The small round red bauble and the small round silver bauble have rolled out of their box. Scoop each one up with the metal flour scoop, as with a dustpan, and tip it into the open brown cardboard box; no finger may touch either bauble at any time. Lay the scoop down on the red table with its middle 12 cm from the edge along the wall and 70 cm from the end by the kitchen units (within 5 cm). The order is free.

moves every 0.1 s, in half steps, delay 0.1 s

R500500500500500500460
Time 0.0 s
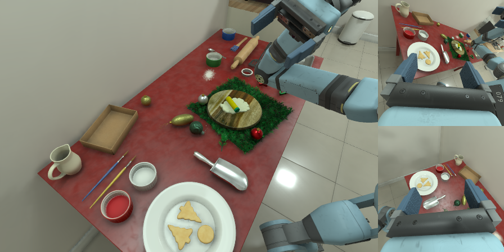C550 R541551344420546461447475581094e578615415 L521581226466527590582462542094e590625122

R497506500500502497460
R490516501497504491460e515500510
R479536501495506483464e536498524
R469558502491512473500e554490534
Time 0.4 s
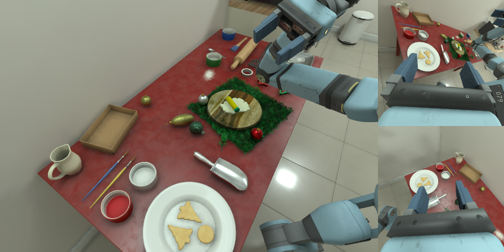C550 R539554344421549462448479583054e579615416 L521581226466527590582462542094e590625122

R459574503490518466500e549488528
R453586503490520460500e527500513
R452594502490524457500
R452596504490526457500
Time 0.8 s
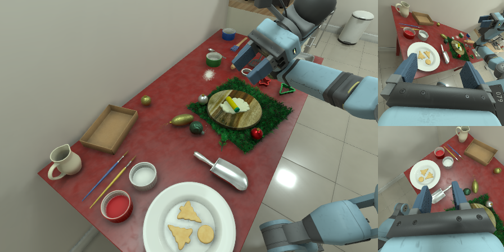C550 R530571344433567468456499590046e588614421 L521581226466527590582462542094e590625122

R455596505493528457500
R456596503494530459500e504482507
R458596502495532460500e496486501
R462596503498534460500e480508488
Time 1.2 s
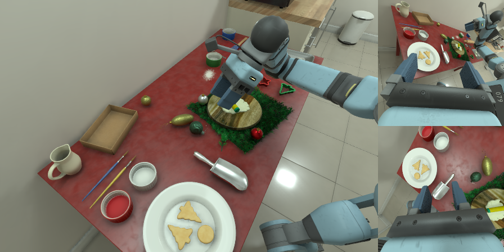C550 R519593345451584477480515597046e589613422 L521581226466527590582462542094e590625122

R463598502500534462500e475506485
R465600503502534462500e475508485
R469598502505536465500e474508484
R475600499506536466500e472512480
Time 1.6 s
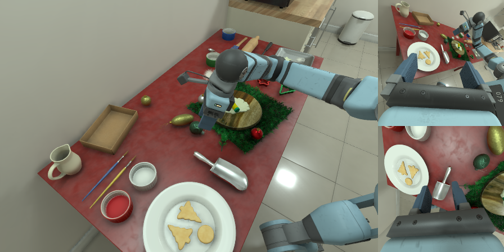C550 R510617346476597489515515598046e583615418 L521581226466527590582462542094e590625122

R480602500509536466500e474510481
R486602500511538468500e474508481
R492594500512536472500e475506482
R500584497512532475500e478510482
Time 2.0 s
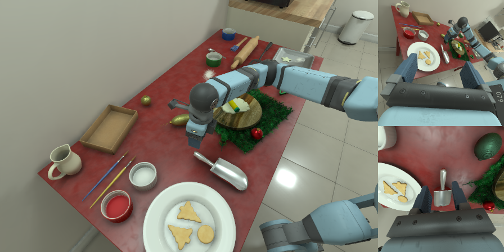C550 R507637346496600499541502591046e578617414 L521581226466527590582462542094e590625122

R506564497510524482500e485508487
R506542497507514487500e490502493
R504520499504508493500e494498497
hold
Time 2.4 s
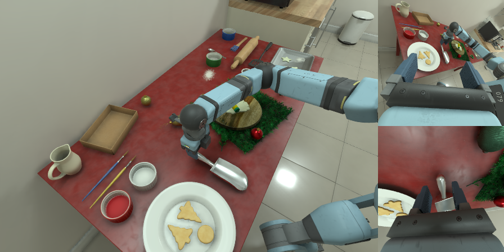C550 R508650345510599506554490583046e575618412 L521581226466527590582462542094e590625122

R500500500
hold
hold
R503516500
R504534502
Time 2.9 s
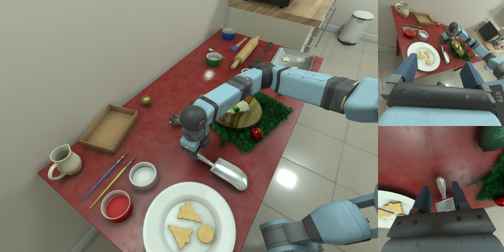C550 R508650345510599506555489583046e574618411 L521581226466527590582462542094e590625122

R506544503499498501500
R507546502
R506538500
R503528500
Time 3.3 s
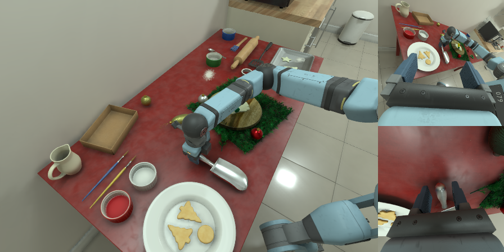C550 R509660345510599506554490583046e577620412 L521581226466527590582462542094e590625122

R501514501
R500504500
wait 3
R500500500500500500460
R500500500500500500460
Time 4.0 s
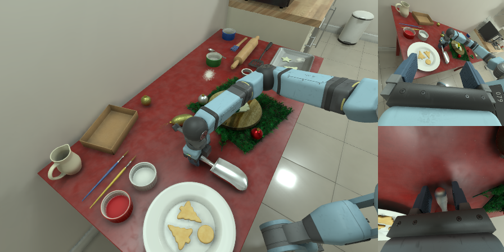C550 R510663345510599506554490583046e577621412 L521581226466527590582462542094e590625122

R500500500500500500460
R500500500500500500463
hold
hold
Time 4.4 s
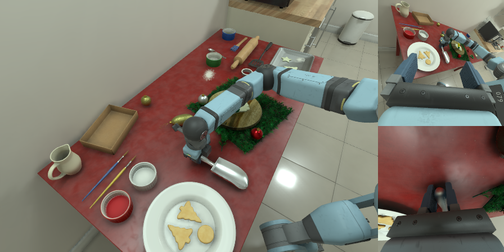C550 R510663345510599506554490583022e577621412 L521581226466527590582462542094e590625122

R500488500
R499466501
R496440507
R493416515
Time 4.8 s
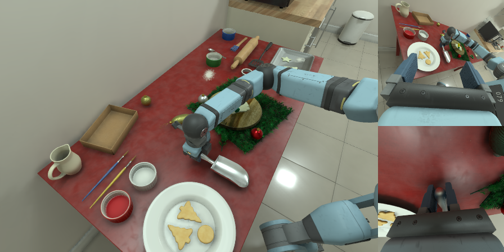C550 R509658346509599506554490583022e577620412 L521581226466527590582462542094e590625122

R484408529504496502500
R473412547507494504500e494446514
R462432567508492506500e502448517
R453454584510490507500e508464514
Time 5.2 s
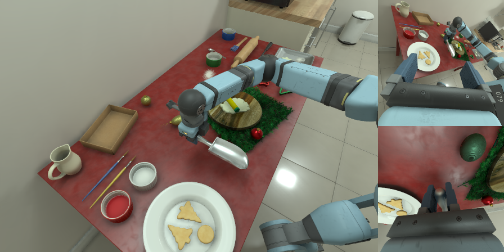C550 R505639354506599510552488585022e575612414 L521581226466527590582462542094e590625122

R448472593512488510500
R447480595512488510500
R447482595512488510500
R445482596514488512500
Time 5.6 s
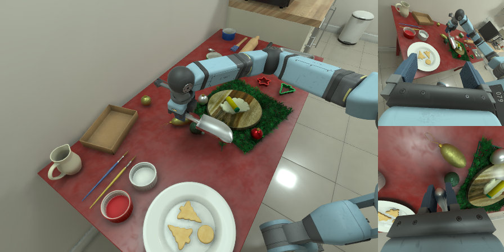C550 R493632374498598518545484588022e577605417 L521581226466527590582462542094e590625122

R445482596514488512500
R445482596511488512500
R445482596511488512500
R445482596512488513500
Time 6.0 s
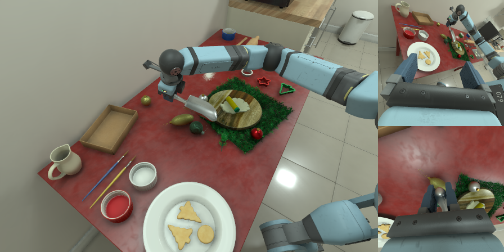C550 R481628396488596526538480590022e579602419 L521581226466527590582462542094e590625122

R445482593511488514500
R445482593511488514500
R447498589511488512500
R451524582510488510500
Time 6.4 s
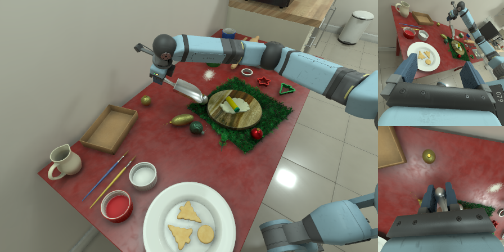C550 R469624416476591532532476592022e577601418 L521581226466527590582462542094e590625122

R463542563507492510500
R478546538504496507500
R490534515503498503500
R496516504501498501500
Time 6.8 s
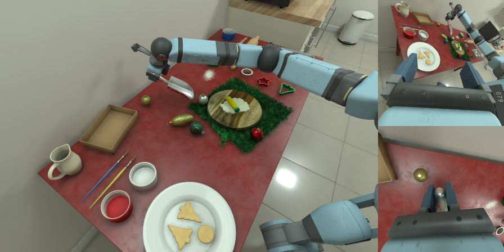C550 R462633428469588535529474592022e576603417 L521581226466527590582462542094e590625122

hold
hold
hold
R513510493
R524520488
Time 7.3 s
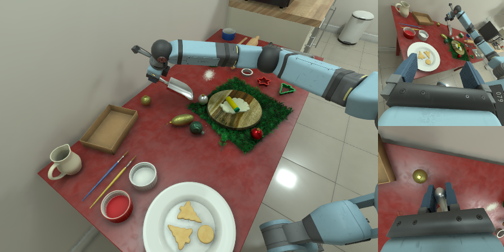C550 R462634428468588535528474592022e576603417 L521581226466527590582462542094e590625122

R527516491
R524512494
R521510496
R520510498501500499500
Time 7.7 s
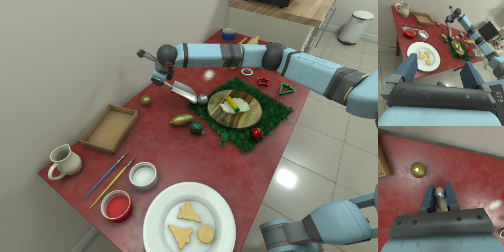C550 R467637426468588535528474592022e581603420 L521581226466527590582462542094e590625122

R520506498
R521502496
R523504498
R520508498499500496500
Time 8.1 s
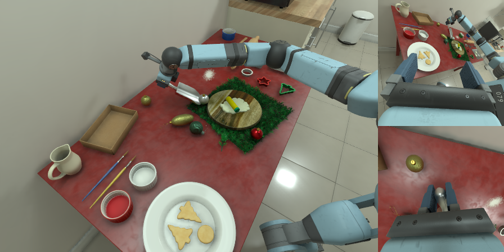C550 R472639426469588536528473592022e585602422 L521581226466527590582462542094e590625122

R510520499497500489500
R500532500498500480500
R493542501496500473500
R489544503495500472500
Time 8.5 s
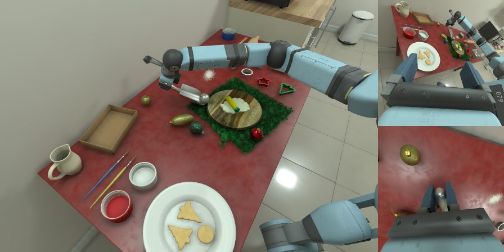C550 R474643426477591534526472592022e584603422 L521581226466527590582462542094e590625122

R487540501496500470500
R486532500495500469500
R484508501494500470500
R484482501492500472500
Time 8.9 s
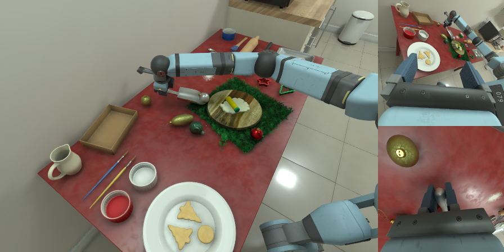C550 R471652426498595531519470594022e572608413 L521581226466527590582462542094e590625122

R487464501494500476500
R489460500495500483500
R493474501497500491500
R499490501
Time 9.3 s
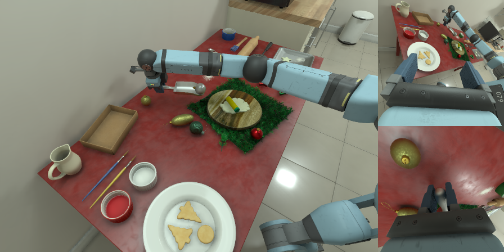C550 R468646426515595526514472595022e561606405 L521581226466527590582462542094e590625122

hold
hold
R496500490501492499500
R493500479501484499500
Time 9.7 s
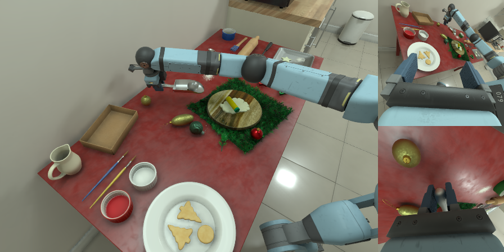C550 R468645426516595526513472595022e560605404 L521581226466527590582462542094e590625122

R491500467500474500500
R488500462499468499500
R486500456499464499500
R484500454500464500500
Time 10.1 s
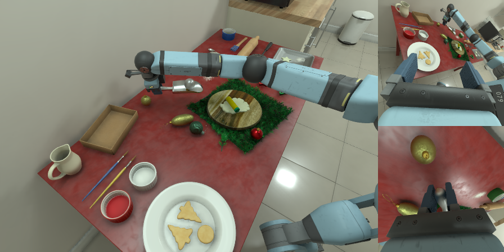C550 R466645420511595529495472596022e561606404 L521581226466527590582462542094e590625122

R486500453500464500500
R487500454499462499500
R486500453499462499500
R484500454500464500500
